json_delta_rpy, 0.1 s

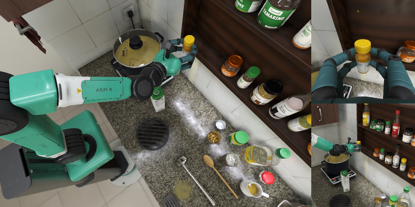R 642 7 446, 94 26 -23, 27 -96 0, 28, tips 19 -22 146, 18 22 146, -18 23 146, -18 -23 146. Camera 361 -277 897, 15 34 -93, 84 -54 -7

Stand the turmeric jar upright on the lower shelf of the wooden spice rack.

{"arm": {"position": {"x": 0.9, "y": -0.1, "z": 1.8}, "grip": 0.10}}
